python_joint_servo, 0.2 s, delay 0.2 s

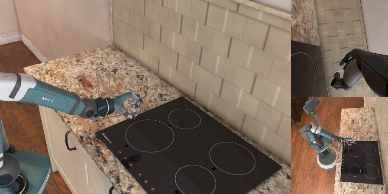R joints -39 -3 131 -26 -39, 491 331 130, 77 13 -62, 25 84 49, 15, tips 17 26 107, 17 68 108, 6 44 74. Torso joints 491. Camera 642 -645 879, -11 82 -57, 99 15 3
arm.servo_j([-0.672, -0.058, 2.282, -0.452, -0.677])
arm.gripper.move(0.015)
arm.move_thumb(0.017, 0.026, 0.107)
arm.move_index(0.017, 0.068, 0.108)
arm.move_middle(0.006, 0.044, 0.074)
torso.move(0.491)

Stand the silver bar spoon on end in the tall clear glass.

arm.servo_j([-0.806, 0.043, 2.120, -0.172, -0.804])
arm.move_thumb(0.017, 0.025, 0.106)
